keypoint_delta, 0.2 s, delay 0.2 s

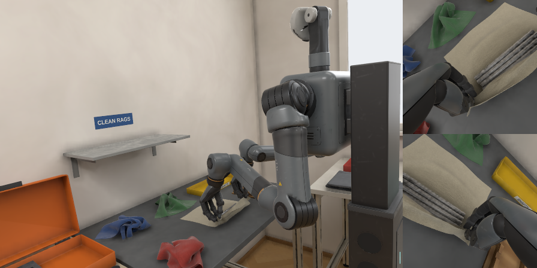R 161 456 1194, 29 93 -22, -72 36 59, 0, tips 17 46 120, 25 59 124, 6 57 123, -13 54 121. L 32 459 1012, 28 93 -22, 72 -36 -59, 0, tips 15 -45 121, 24 -56 124, 6 -58 124, -13 -52 121. Base. Camera 502, -1 13 99, 100 8 0

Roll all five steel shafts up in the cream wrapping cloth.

R483510512523485486524490484t503518491i499484494m500494497r500500500 L483509513521486485523491484t505479490i499517492m500507497r500500500 B500500500
